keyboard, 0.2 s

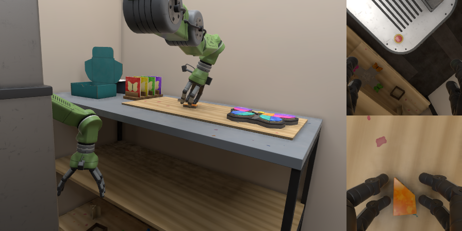R 77 166 1018, -32 94 13, 40 0 92, 42, tips 18 -29 147, 18 29 147, -18 29 147, -18 -29 146. L -307 473 773, -8 99 -12, -98 -10 -17, 126, tips 18 74 147, 18 -74 147, -18 -74 147, -18 74 147. Base. Camera 1058, 1 22 98, 100 -5 0

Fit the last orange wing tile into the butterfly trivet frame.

R> f1 s1
